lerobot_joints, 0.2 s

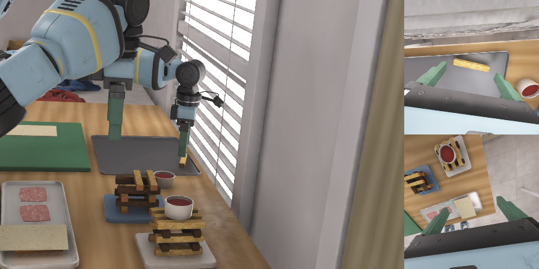R joints 155 56 -91 101 -63 114 -129, 434 -316 278, 0 0 -100, -1 -100 0, 110. L joints 126 29 -96 56 96 -90 14, 662 280 52, 0 0 -100, -22 -98 1, 110. Torso joints 374. Base. Camera 378 -1410 589, 18 94 -28, 98 -16 10
{"right_j1.pos": 155.4, "right_j2.pos": 56.2, "right_j3.pos": -90.6, "right_j4.pos": 101.2, "right_j5.pos": -62.9, "right_j6.pos": 114.2, "right_j7.pos": -128.6, "right_grip.pos": 100, "left_j1.pos": 125.5, "left_j2.pos": 29.4, "left_j3.pos": -96.1, "left_j4.pos": 55.7, "left_j5.pos": 96.4, "left_j6.pos": -90.4, "left_j7.pos": 13.6, "left_grip.pos": 100, "t1.pos": 374.5, "forward.pos": 0.0, "left.pos": 0.0, "turn_left.pos": 0.0}

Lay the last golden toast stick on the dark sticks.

{"right_j1.pos": 155.4, "right_j2.pos": 56.1, "right_j3.pos": -90.6, "right_j4.pos": 101.2, "right_j5.pos": -62.9, "right_j6.pos": 114.2, "right_j7.pos": -128.6, "right_grip.pos": 100, "left_j1.pos": 124.5, "left_j2.pos": 29.2, "left_j3.pos": -96.1, "left_j4.pos": 55.3, "left_j5.pos": 96.0, "left_j6.pos": -89.6, "left_j7.pos": 13.4, "left_grip.pos": 100, "t1.pos": 374.4, "forward.pos": -0.1, "left.pos": 0.0, "turn_left.pos": 0.0}
